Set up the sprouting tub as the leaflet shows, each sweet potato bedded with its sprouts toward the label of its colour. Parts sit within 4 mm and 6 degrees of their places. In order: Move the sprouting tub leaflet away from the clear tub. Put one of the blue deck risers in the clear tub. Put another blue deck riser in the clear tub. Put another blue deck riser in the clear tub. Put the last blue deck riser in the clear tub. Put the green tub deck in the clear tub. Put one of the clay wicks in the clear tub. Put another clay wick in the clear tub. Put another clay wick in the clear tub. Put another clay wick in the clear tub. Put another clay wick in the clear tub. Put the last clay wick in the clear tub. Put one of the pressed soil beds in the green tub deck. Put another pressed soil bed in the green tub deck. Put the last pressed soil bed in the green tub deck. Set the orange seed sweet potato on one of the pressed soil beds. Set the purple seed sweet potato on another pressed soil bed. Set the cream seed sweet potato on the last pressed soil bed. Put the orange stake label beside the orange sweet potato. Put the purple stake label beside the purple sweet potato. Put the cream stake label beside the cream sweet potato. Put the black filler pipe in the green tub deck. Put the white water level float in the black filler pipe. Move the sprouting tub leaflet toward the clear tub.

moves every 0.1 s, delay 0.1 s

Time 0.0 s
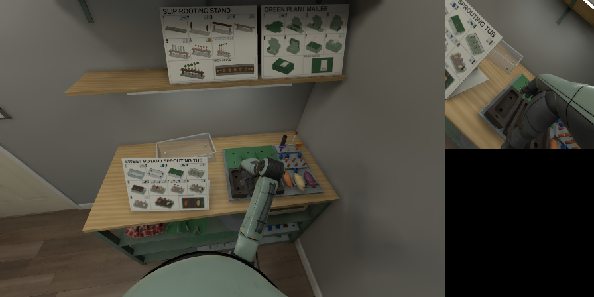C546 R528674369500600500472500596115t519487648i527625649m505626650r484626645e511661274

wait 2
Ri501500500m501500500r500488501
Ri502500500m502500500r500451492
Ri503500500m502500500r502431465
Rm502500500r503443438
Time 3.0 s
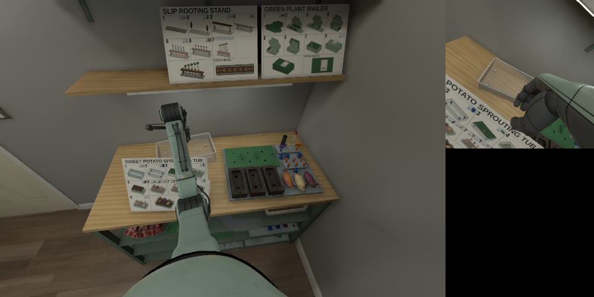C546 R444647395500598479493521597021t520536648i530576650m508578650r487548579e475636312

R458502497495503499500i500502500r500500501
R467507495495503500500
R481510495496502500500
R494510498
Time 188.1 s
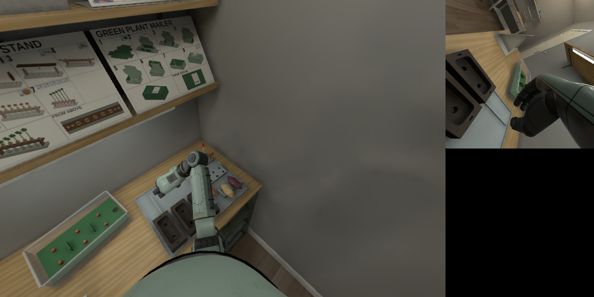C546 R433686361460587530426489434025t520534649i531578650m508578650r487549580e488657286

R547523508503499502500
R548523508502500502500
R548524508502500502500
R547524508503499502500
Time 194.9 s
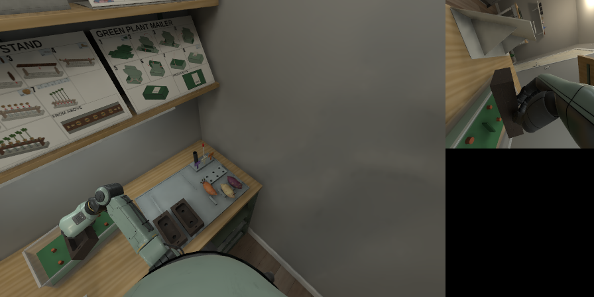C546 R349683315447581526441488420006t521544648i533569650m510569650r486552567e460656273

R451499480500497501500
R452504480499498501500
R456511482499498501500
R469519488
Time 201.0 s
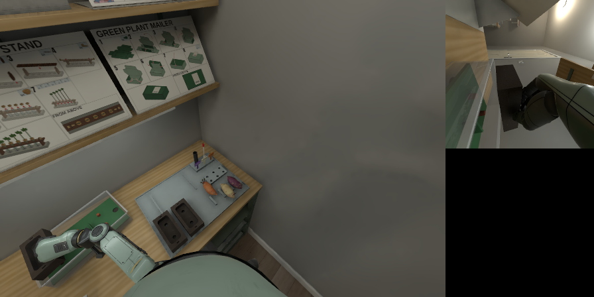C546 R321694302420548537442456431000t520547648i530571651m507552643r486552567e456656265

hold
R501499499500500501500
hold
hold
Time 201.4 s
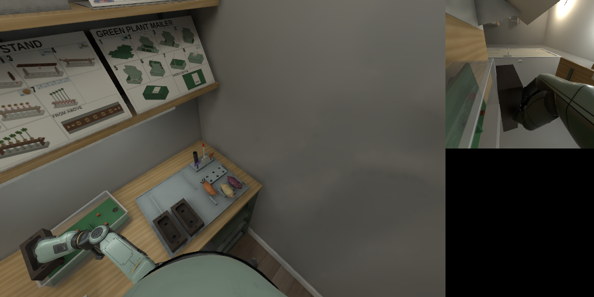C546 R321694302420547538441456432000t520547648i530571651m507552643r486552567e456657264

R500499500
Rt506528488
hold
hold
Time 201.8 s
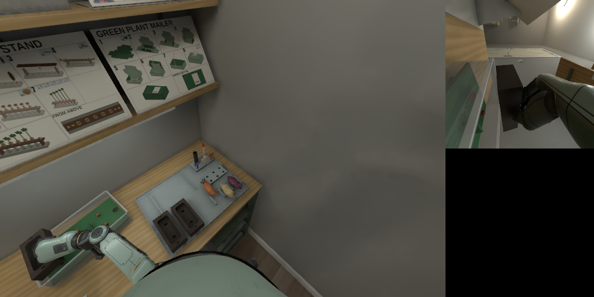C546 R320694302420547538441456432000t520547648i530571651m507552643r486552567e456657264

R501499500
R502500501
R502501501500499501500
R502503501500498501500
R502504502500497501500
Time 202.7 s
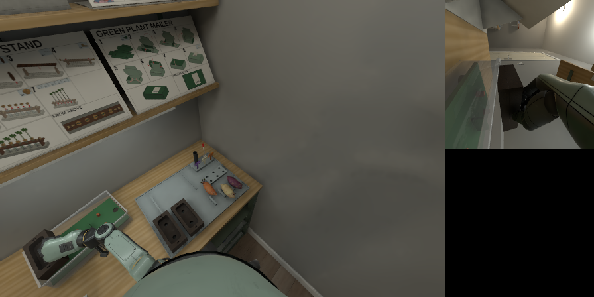C546 R321698303418545535445455429000t520547648i530571651m507552643r486552567e455655266

R501508500
R501507500
R501506499
R500505499
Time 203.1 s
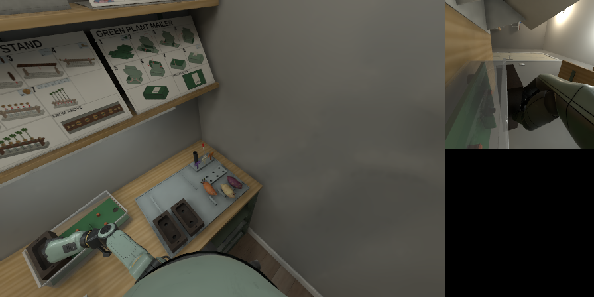C546 R322702303418545535445456429000t520547648i530571651m507552643r486552567e453654268

R500504500t506527489i495469485
R501503500
hold
hold
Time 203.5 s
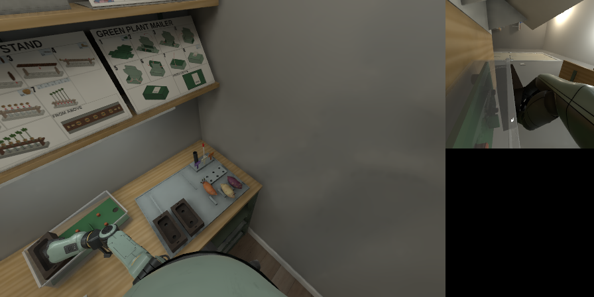C546 R322704303418545535445456429000t520546648i531570651m507552643r486552567e452654268

hold
hold
hold
hold
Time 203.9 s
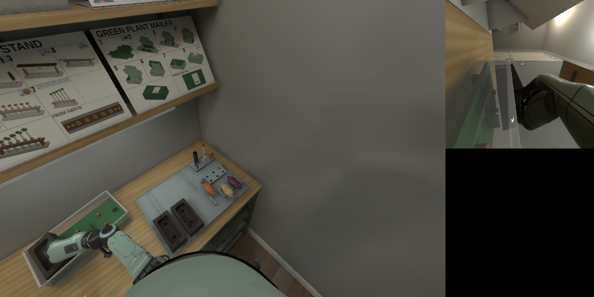C546 R322704303418546535445456429000t520546648i531570651m507552643r486552567e452654268

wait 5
R500499500
hold
hold
hold
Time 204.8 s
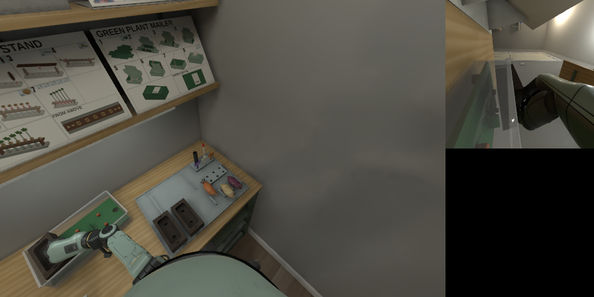C546 R321704303418546535445456429000t520546648i531570651m507552643r486552567e452653268

R501499499500501501500
R500499499500502501500
R500499499500502500500
R500499499500502500500
R501500499500502501500
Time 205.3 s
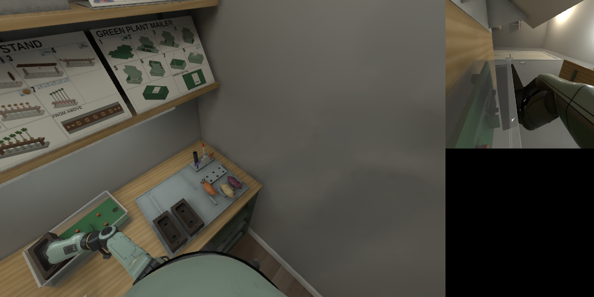C546 R321704303419545537444456430000t520546648i531570651m507552643r486552567e452654267

R501500500
R500500500500501501500
R500501500
R500502499
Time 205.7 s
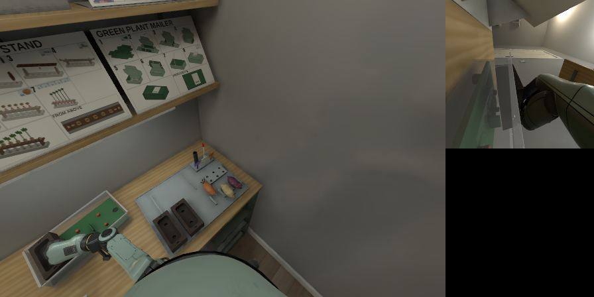C546 R321705303419545539443456431000t520546648i531570651m507552643r486552567e453654267

R501502499
R501502500
R501502500
R500502500
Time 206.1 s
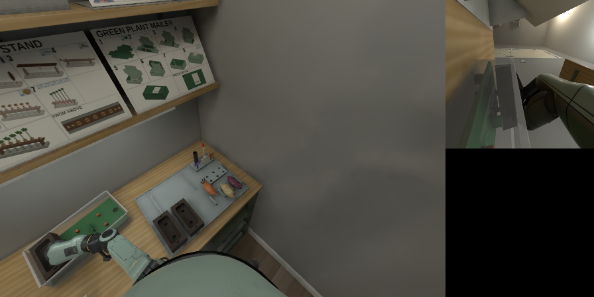C546 R321706303419544539443456431000t520546648i531570651m507552643r486552567e452654267

hold
R501500500
hold
hold
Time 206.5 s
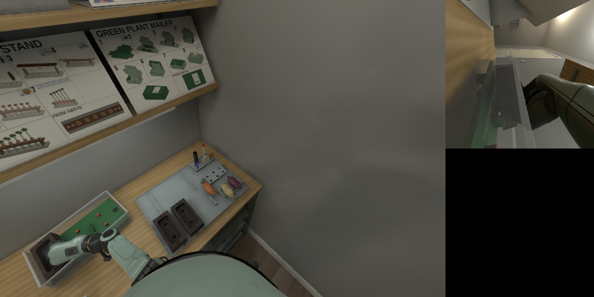C546 R321707303419544539443456431000t520546648i531570651m507552643r486552567e451654267

hold
R500500500499500499500
R500501500498500498500
R500501500497500497500
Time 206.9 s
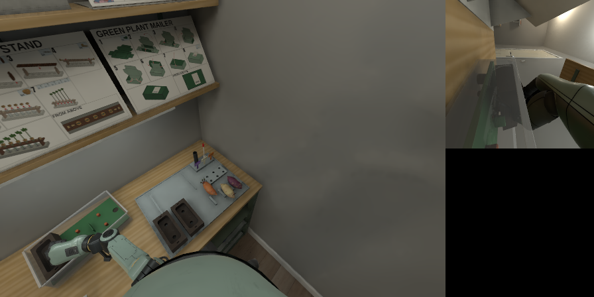C546 R321707303420545539442456431000t520546648i531570651m507552643r486552567e451654267

R500501500497500497500
R501501501497500496500
R501502502497500496500
R501502502497500496500
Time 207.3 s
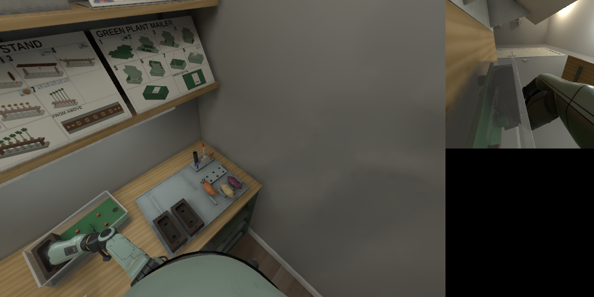C546 R321709303422551537440457433000t520546648i531570651m507552643r486552567e451653268

R501502502497500496500t504522492i495476490
R500501502498500497500t501508498i499492498m500499500
R500500501t500500499i501500500m500501500
Rt500500499i500501500
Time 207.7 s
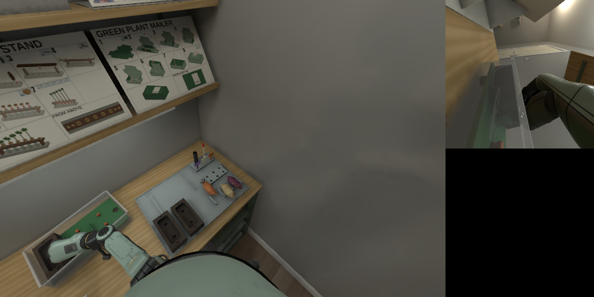C546 R321710304425556535438457434000t520545649i531571651m507552643r486552567e450653268

Rt499500499m500502500
Rt499499500i499500499m500503500
Rt499498500i500502499m501504501
Rt499494500i500505499m501512504r500499504
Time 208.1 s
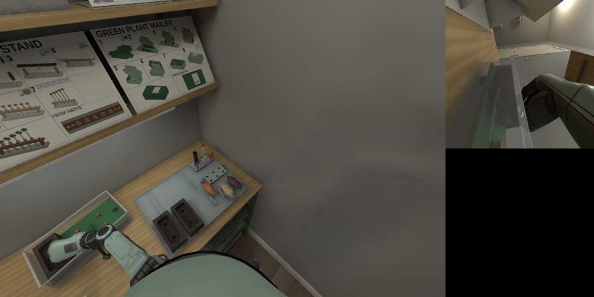C546 R321710304425557534438458434000t521543648i531573651m507553642r486552567e450653268

Rt498490500i499508499m501518505r500497507
Rt499493500i500504499m500517505r500497508
Rt500498500i500499500m500511503r500498507
Rm500505502r500500505
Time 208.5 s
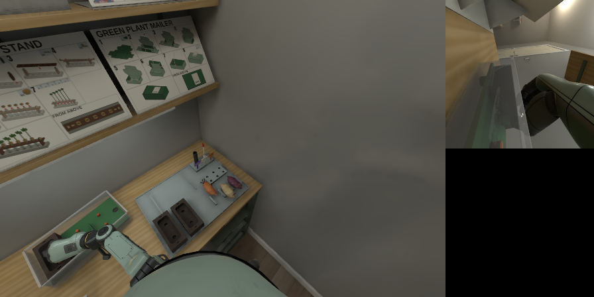C546 R321710304425557534438458434021t519535648i531579650m508571647r487549574e450653269

Rt500501500m500503501r500500503
Rr500500502
hold
hold
R500489500t500498500i500502499m500502500
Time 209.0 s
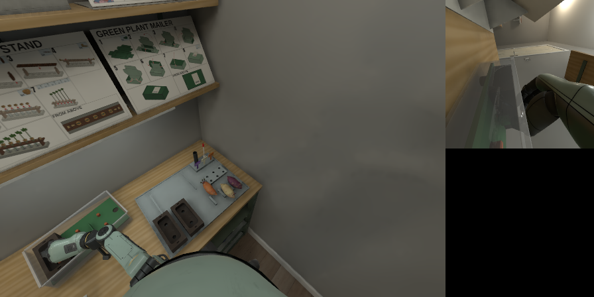C546 R321710304425557534438458434022t520536648i531577650m508577649r487548579e450653268

R501478500i500502500
R507473501500503499500t500499500i500501500
R513473503500506498500
R516473505499507498500
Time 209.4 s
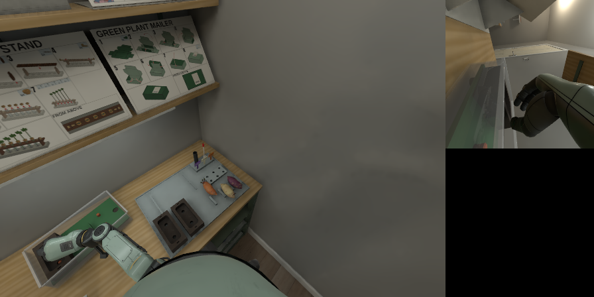C546 R323702304426558536436458436025t519534648i531579650m508579649r487548580e455656266

R520477507498510498500
R524482509498513497500
R526485509498513497500
R526487510498514497500
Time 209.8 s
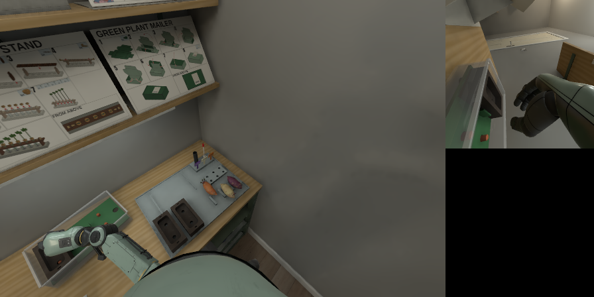C546 R332692308435561545425460447025t519534648i531578650m508579649r487548580e465661259

R527490510498515497500
R528492510498515496500
R529493511497515496500
R531493512496516497500
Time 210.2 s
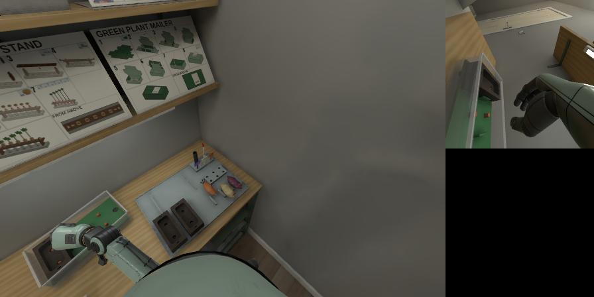C546 R345687313449566555414463466025t519534648i531578650m508579649r487548580e475665254

R533494512496517497500
R534494513496518496500
R533494514496518496500
R533495514495518497500
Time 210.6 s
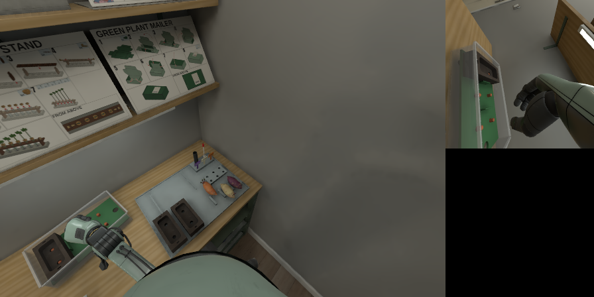C546 R360684319467572561407465491025t519534648i531578650m508579649r487548580e482666250

R534496514495519497500
R533496514495519498500
R533496514495518498500
R534496514495518498500
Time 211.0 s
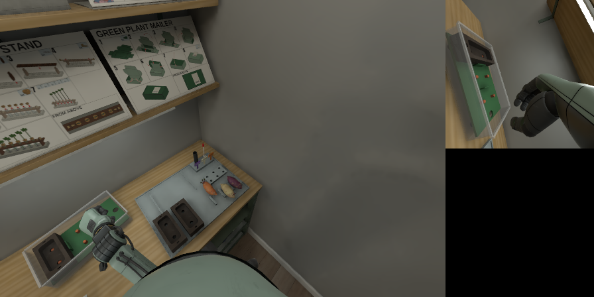C546 R376682326486577562407468520025t519534648i531578650m508579649r487548580e486667248

R533496514494518498500
R533497514494518499500
R533497515494518499500
R533497515494518499500
